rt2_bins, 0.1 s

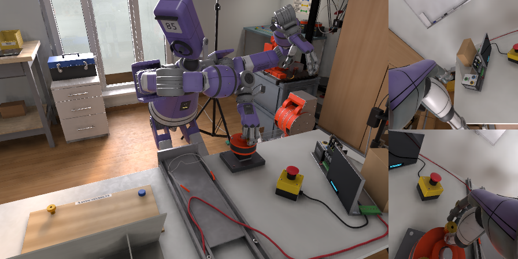R 494 79 134, 0 0 -100, 95 -30 0, 23, tips 15 27 125, 24 65 125, 6 65 125, -10 40 58. L 380 372 335, 0 0 -100, -94 -34 0, 96, tips 15 12 123, 21 -106 124, 4 -106 125, -13 -107 122. Base. Camera 1212 -469 688, -79 35 -50, 41 91 -1

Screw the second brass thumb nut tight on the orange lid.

0 128 128 128 128 128 173 182 128 127 128 128 128 128 128 129 128 128 128 128 128 128 128 128 128 128 0 128 128 128 128 128 128 128 128 128 128 128 128 128 128 128
